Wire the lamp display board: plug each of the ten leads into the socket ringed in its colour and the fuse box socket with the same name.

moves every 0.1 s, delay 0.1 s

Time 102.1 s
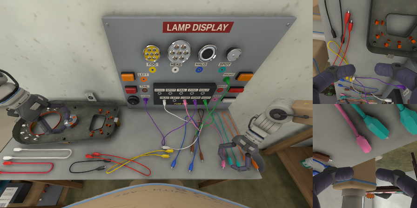C550 R576643283452576456567500426029t500477630i500522631e625548277 L412599308533594503485502599026t500522630i500479630e361525260 E500550

hold
hold
hold
hold
R501499499 L501499499
R502499499
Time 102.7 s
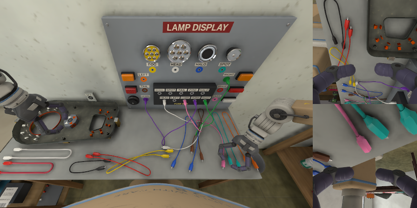C550 R576643283452576457567500426029t500477630i500522631e625548277 L410599308530595503488501599026t500522630i500479630e362524260 E500550

L501499499
hold
L501498498
hold
R500504500500501500500
R500514501500503501500 L500499499
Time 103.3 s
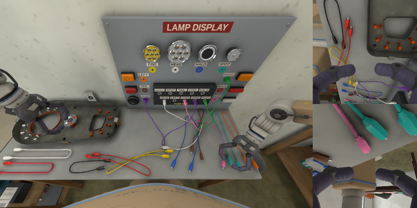C550 R577643283452576457567500426029t500477630i500522631e625548277 L411599308530595503488501599026t500522630i500479630e362524260 E500550

R500520502499503501500
R501519501
R500516501500501500500
R500514499
R500510499t500506500i500495500
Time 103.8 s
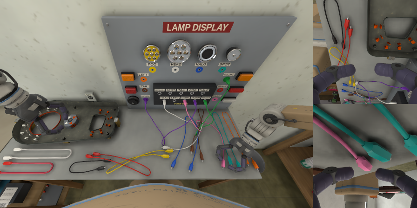C550 R577651284449575457564500424029t500477630i500522631e622554279 L411599308530595503488501599026t500522630i500479630e362524260 E500550

R501505499
R501502499i500495500
Rt500502500i500495500
Ri500495500
Rt500497501
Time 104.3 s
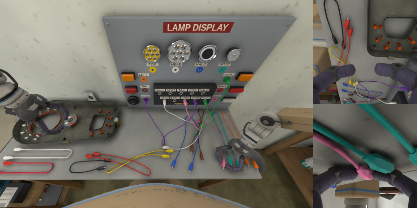C550 R577654284449575458564500423019t500482629i500517630e621555280 L411599308530595503488501599026t500522630i500479630e362524261 E500550

Ri500496501
Rt500502499i500495498
Rt500510495i500485491
Rt500517491i500477484
Rt500517491i500476483
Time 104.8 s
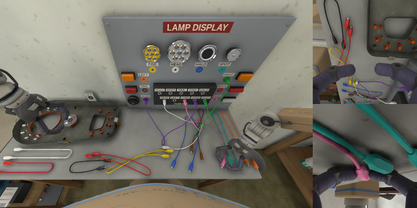C550 R577654284449575458564500423012t500483628i500512629e621555280 L411599308530595503488501599026t500522630i500479630e362524261 E500550

Rt500516492i500475483
Rt500516492
Ri500475482
R500498498500501500500
R498487497499504499500
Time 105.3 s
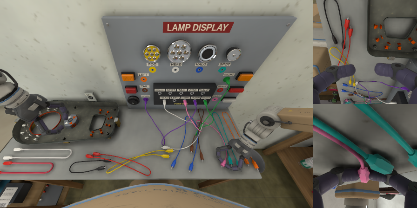C550 R577654284449575458564500423009t500486628i500512629e621555280 L411599308530595503488501599026t500522630i500479630e362524261 E500550

R495475497497509498500
R492470497492519495500t500512493i500478485
R489473498488528493500t500509496i500483490
R491480501485534494500t500510495i500481488
R494486505484535495500t500507497i500486492
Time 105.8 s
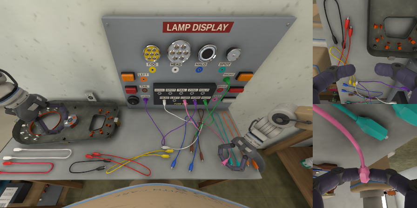C550 R574644284445575464542488410009t500486628i500512629e628551273 L411599308530595503488501599026t500522630i500479630e362524260 E500550

R498490510483535497500
R500491514483535499500t500506497i500488493
R504491519483535501500
R506491522483534502500t500507496
R510491526483535504500
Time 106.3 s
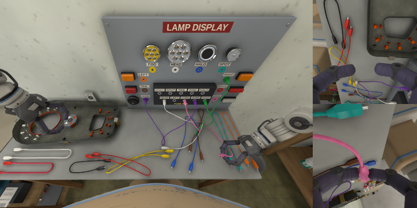C550 R572639290431570481484460410010t500485629i500512630e633551263 L411599308530595503488501599026t500522630i500479630e362524261 E500550

R512491529484534506500t500508495i500487492
R515490533485533507500
R516490536487530508500t500510494i500484490
R517490539489529510500t500509495i500485491
R517490541490528510500i500484490
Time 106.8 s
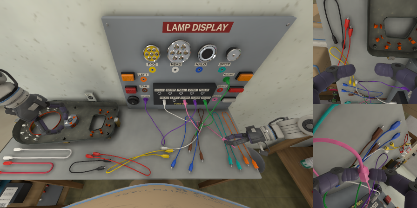C550 R578634307420560507447435446010t500486629i500512629e635553257 L411599308530595503488501599026t500522630i500479630e362524261 E500550

R516490540492525510500t500511493i500481488
R515491540493522510500t500513492i500479486
R514492538495519509500t500515490i500477483
R511493536496517508500t500516489i500475481
R508495534497515507500
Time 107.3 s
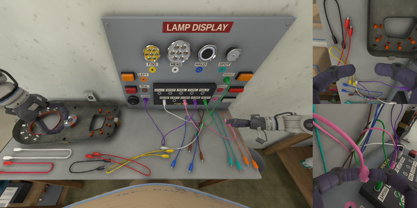C550 R587629329419548533445419481009t500486629i500511629e633558258 L411599308530595503488501599026t500522630i500479630e361524261 E500550

R505496533498514506500t500518489i500473480
R502497533499512506500t500516491i500475483
R498500532499511505500t500517489i500473480
R490504530499509504500t500516490i500474482
R483507526499507503500i500474481
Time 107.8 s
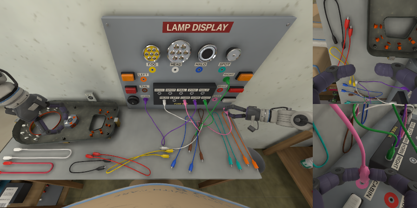C550 R589628347423540549452412496008t500487629i500511630e628565264 L411599308530595503488501599026t500522630i500479630e362524261 E500550

R481507517t500517489i500473480
R483506510500502501500t500514491i500477484
R490503504t500511494i500481489
Rt500507497i500486493
Rt500508496
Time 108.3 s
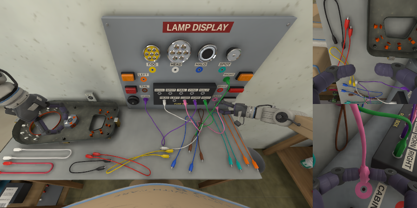C550 R582632356424538553455411500009t500486629i500511630e622570269 L411599308530595503488501599026t500522630i500479630e362524260 E500550

hold
hold
R503496505498503499500
R505494511495505499500
R504494513495505500500
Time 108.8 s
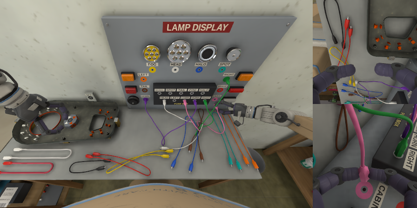C550 R582632356426539554454411502009t500486630i500511630e622570269 L411599308530595503488501599026t500522630i500479630e362524260 E500550

R502497511
R501498508
R500498506
R500498503
R500498501
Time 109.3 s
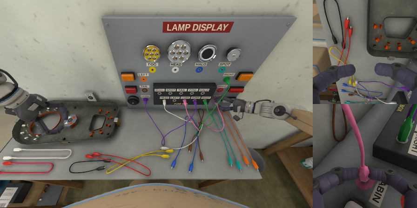C550 R584631362428542555455411508009t500486630i500511630e619569274 L411599308530595503488501599026t500522630i500479630e362524260 E500550

Rt500510494i500485491
R499498501t500511493i500482489
R499498502t500513492i500480487
R500498503t500515490i500477484
R500498505t500517489i500475482
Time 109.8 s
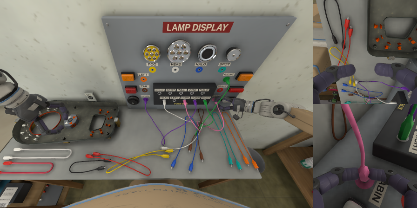C550 R584631363428542555455411508009t500486629i500511630e619569275 L411599308530595503488501599026t500522630i500479630e362524261 E500550

R500497507t500518487i500473479
R500496508t500518488
R500496509
R500496510
R501495510
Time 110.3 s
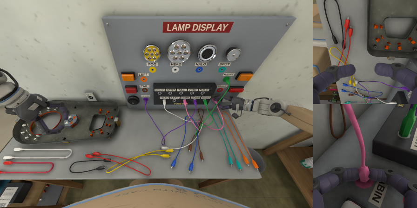C550 R584631365428542555455411508009t500486629i500511630e616569278 L411599309530595503488501599026t500522630i500479630e362524261 E500550

R501495511501501499500
hold
hold
R501496505
R501497500
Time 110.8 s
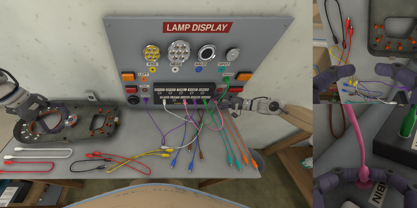C550 R584631367428542555454411509009t500486629i500511629e615569281 L411599309530595503488500599026t500522630i500479630e362524263 E500550

R500498498500500500500
R500498496
R499498496
L500498497501500501500
hold
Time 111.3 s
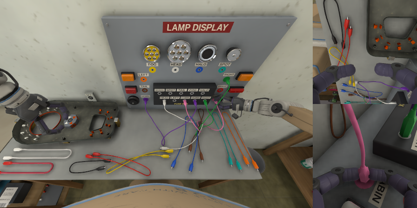C550 R584631365428542555454411508009t500486629i500511630e617569276 L411599308530595503488501599026t500522630i500479630e362524261 E500550

hold
R500498498t500514492i500478486
R500498499t500505497i500492496
R500498499501500499500t500499500i500501500
Rt500497500i500503500
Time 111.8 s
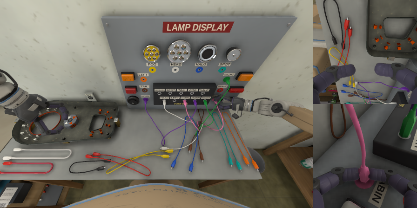C550 R584631364428542555454411508009t500486629i500511630e617569276 L411599308529596504488500599026t500522630i500479630e362524260 E500550

Rt500495500i500504500
R500498498i500503500
R504496495t500498500i500504500
R509493490 L500499499
R512492485500499500500
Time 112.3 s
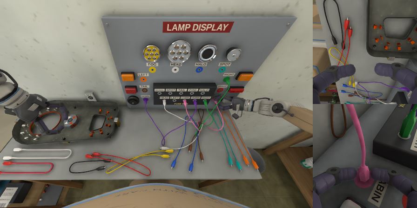C550 R584631364428543555453412508019t500481629i500516630e618569275 L411599308529596503488500599026t500522630i500479630e362524260 E500550

R512492480500497499500t500498500i500504500
R509493472500494498500i500503500e517487486
R505495464501491497500
R502496460501488496500
R499498461501486496500t500500501
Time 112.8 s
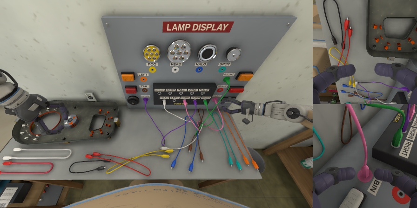C550 R589628353426544550450413504025t500479629i500521630e627563267 L411599308529596503488500599026t500522630i500479630e362524260 E500550

R497498463502484495500
R495500462503483494500
R492499462503481494500
R490500462503480494500
R487500461505477493500
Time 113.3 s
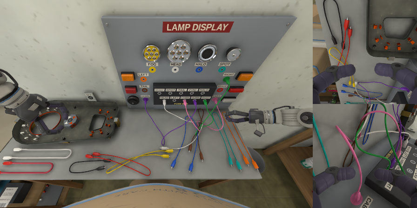C550 R587628333419551531444419486025t500479630i500521630e632556262 L411599308529596504488500599026t500522630i500479630e362524261 E500550

R485501459506474492500
R483501459508471492500
R481501459509469492500
R478502461510468493500
R477502463511466493500
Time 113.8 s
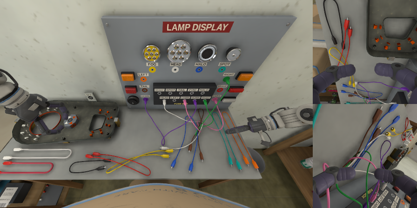C550 R579630312420560501448430451025t500479630i500521630e633550264 L411599308529596504488500599026t500522630i500479630e362524261 E500550

R476502467512466495500
R475502468513465496500e488490522
R474502471514465498500
R474502474514465499500
R473503476514465501500
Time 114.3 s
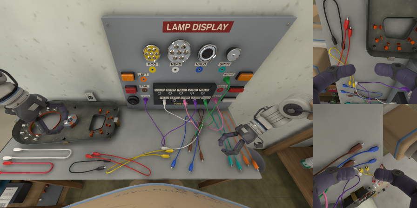C550 R568632295434569471483449416025t500479630i500521630e629545273 L411599308529596504488500599026t500522630i500479630e362524261 E500550

R473503478514465503500
R473503481513466505500
R472503484513466506500
R472504486512466508500
R471506487512465509500
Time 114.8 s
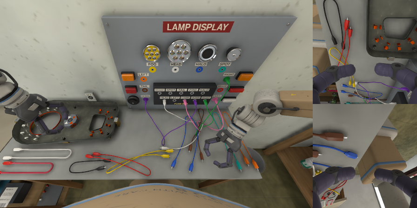C550 R554634284454576454540472413025t500479630i500521630e618545286 L411599308529596504488500599026t500522630i500479630e362524261 E500550

R471509490511465510500e458503529
R471512492509467511500e455503526
R477515496507473510500
R484517497505481508500
R492512499503490504500
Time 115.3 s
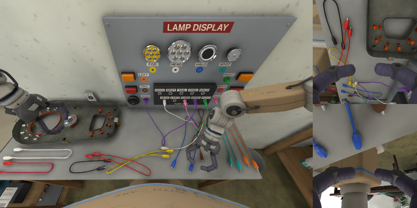C550 R540640279471578445585495448025t500479630i500521630e598547299 L411600308529595504488500599026t500522630i500479630e362524260 E500550

R498505499
hold
hold
hold
hold
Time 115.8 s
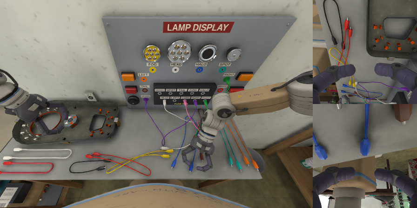C550 R538644279473578444590500456025t500479630i500521630e594549300 L411600308530595504488500599026t500522630i500479630e362524260 E500550

R502498499
hold
hold
hold
R501509501499501501500
R501518502
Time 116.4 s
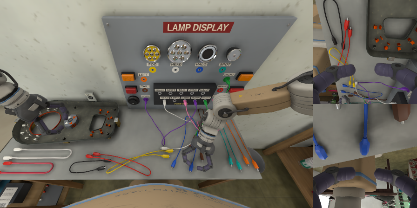C550 R538643279473578444590500455025t500479630i500521630e594549300 L411600308530595504488500599026t500522630i500479630e362524260 E500550

R501521501499501501500
R501518500
R501514499
R501511499t500505500i500495500
R501507499
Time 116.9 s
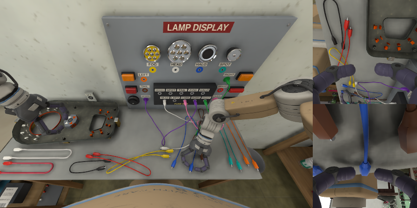C550 R539653280471577443589500454025t500479630i500521630e591555300 L411600308530595504488500599026t500522630i500479630e362524260 E500550

R501504499t500504500i500495500
Rt500503500i500495500
Ri500495500
hold
Rt500501499i500496498
Rt500508495i500486491
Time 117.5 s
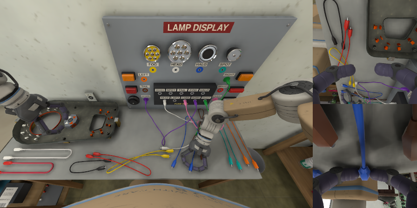C550 R538654280471577444589500455013t500484629i500514630e591557300 L411600308530595504488500599026t500522630i500479630e362524261 E500550

Rt500515491i500477484
Rt500516490i500475482
Rt500517491i500475483
hold
hold
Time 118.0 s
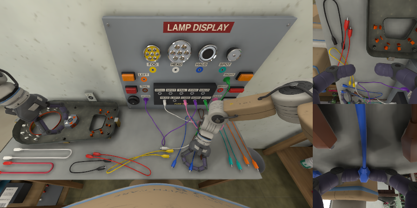C550 R539654280471577444589500455009t500486628i500512628e590557300 L411600308530595504488500599026t500522630i500479630e362524261 E500550

R499492488500502500500t500516490i500474482
R498482479501505499500
R500471477501514497500t500515490i500476483
R505464482502524495500t500511493i500481487
R510464493502531494500t500508496i500486492
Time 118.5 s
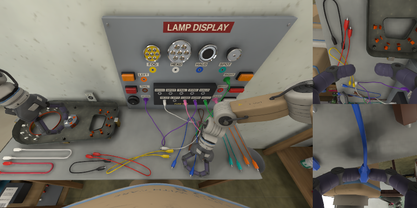C550 R538648274468579447585499447009t500486629i500512629e599554297 L411600308530595503488500599026t500522630i500479630e362524260 E500550

R513468504501534494500t500509495i500484491
R514473514500536494500t500511493i500481488
R514477519499536495500t500513491i500479485
R514479522499536495500t500515490i500477483
R513480525499536496500i500477484
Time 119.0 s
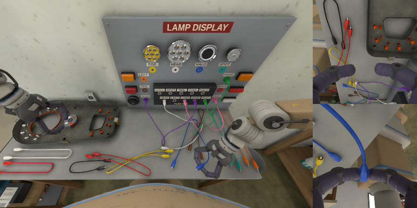C550 R543633278453584474539493408009t500486629i500512630e621546282 L411599308530595503488500599026t500522630i500479630e362524261 E500550

R513482527499535497500t500511493i500481488
R513483529499535497500t500508495i500486492
R512484531499536498500t500507496i500488493
R511485532499535498500t500509495i500485491
R511485534500535498500t500507496i500488493e503491498
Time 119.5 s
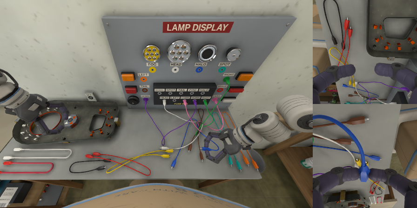C550 R549624294450587504477491403009t500486629i500512630e630542271 L411599308530595504488500599026t500522630i500479630e362524261 E500550

R510485534500535498500t500508495i500487492e498491505
R509485536501535499500e494491510
R508486538502534499500t500510494i500484490e489492516
R507488537502532499500i500485491e485491522
R506488536502531499500t500508495i500487492e480488527
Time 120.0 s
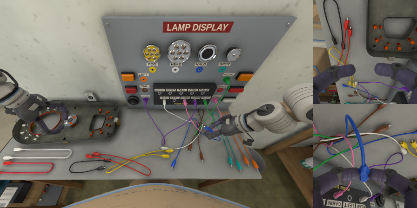C550 R555617313463588531425492434009t500486629i500512630e629537273 L411599308529596504488500599026t500522630i500479630e362524261 E500550

R505489535503529498500
R504490534503526498500t500510494i500484490
R503492532503523498500t500512493i500481488
R503494530503520497500t500514492i500479486
R502495530503518497500t500512493i500482488
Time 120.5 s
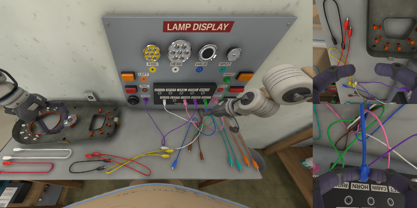C550 R558612332485587548403496476009t500486629i500512630e618531286 L411599308529596504488500599026t500522630i500479630e362524260 E500550

R501497529502516498500t500511493i500482489
R500499524502511498500i500481488
R500501518501506499500i500482488
R501500509t500507496i500487493
Ri500488493
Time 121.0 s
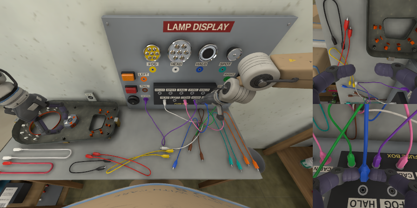C550 R559612346500585552400500499009t500486629i500512630e606530295 L411599308529595504488500599026t500522630i500479630e362524260 E500550

R501498499501500500500
R501499499
hold
hold
hold
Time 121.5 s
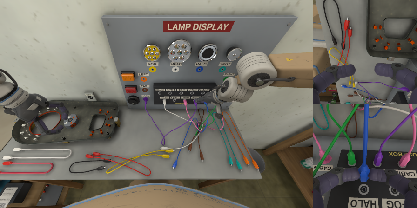C550 R559612347500585553400500500009t500486629i500512630e606531295 L411599308530595504488500599026t500522630i500479630e362524260 E500550

R500495505500501500500
R500492510501502500500
R500493512
R500496510
R500498508
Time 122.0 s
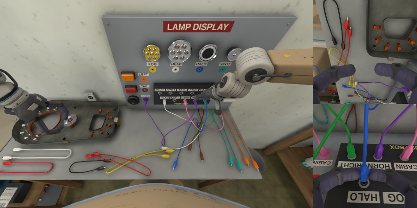C550 R559610351501585553400500502009t500486629i500512630e604530296 L411599308530595504488500599026t500522630i500479630e362524260 E500550

R501498505
R501499502e496496502
R501499501e497498502
hold
R501499501
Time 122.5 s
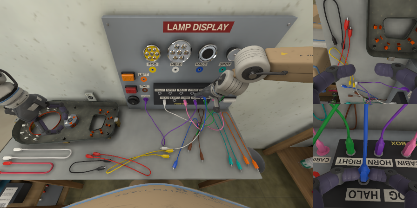C550 R558610354501585553400500502009t500486629i500512630e603529297 L411599308530595504488500599026t500522630i500479630e362524260 E500550

R501499502
R501498502t500508495i500487492
R501498504t500510494i500484490
R501497506t500512492i500482488
R501497508t500514491i500479486
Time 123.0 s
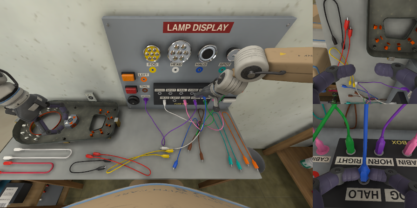C550 R558611355501585553400500502009t500486629i500512630e603530297 L411600308530595504488500599026t500522630i500479630e362524261 E500550

R501497510t500515490i500477484
R501497510t500517489i500474481
R501496510
Rt500516489
R501495510
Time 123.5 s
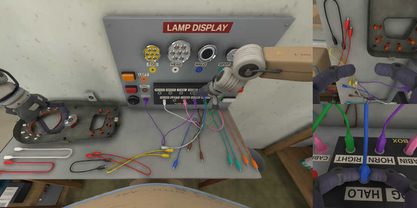C550 R558611358501585552400500501009t500486629i500512629e602530299 L411600309530595504488500599026t500522630i500479630e362524262 E500550

hold
hold
R501496505501501500500
R501497501
R501498498500500500500
R501499496
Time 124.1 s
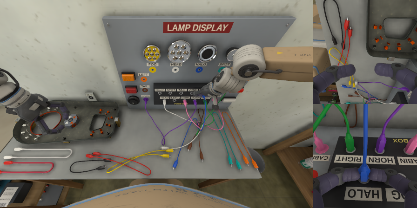C550 R559611357501585553400501502009t500486629i500512629e602530298 L411600309530595503488500599026t500522630i500479630e362524262 E500550

hold
hold
Rt500513491i500478485
Rt500510494i500483490
Rt500506496i500489494
R501499498t500502499i500496498
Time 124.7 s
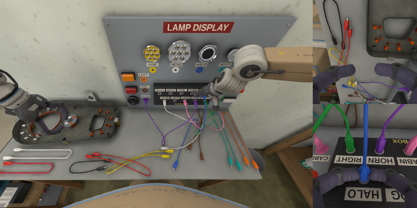C550 R558611355501585552400500501009t500486629i500512630e603530297 L411600308530595504488500599026t500522630i500479630e362524260 E500550

R501499499t500499500i500501500
Rt500497500i500503500
Rt500496500i500504500
hold
R501498499
R501492496i500502500
R501487492
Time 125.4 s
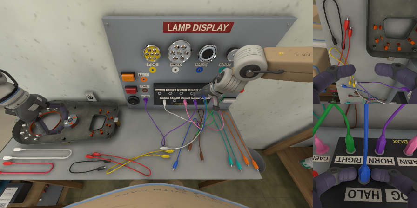C550 R558611356501585552400501501018t500481629i500516630e602530297 L411600308530595504488500599026t500522630i500479630e362524260 E500550

R500484487499498500500t500500501
R500483483498495500500t500498501i500504501
R500483477496489500500
R501484471494483500500t500498500
R502487466493477500500e525490480
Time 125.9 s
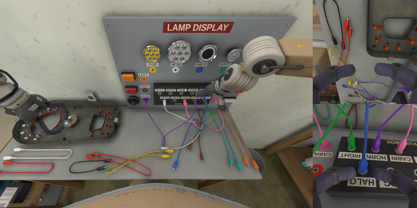C550 R558603349497586550400500494024t500480630i500520631e607526294 L411600308530595504488500599026t500522630i500479630e362524260 E500550

R504490464492473500500
R506494463492469499500
R509496464493467498500
R511499465495465498500
R512501465496464499500
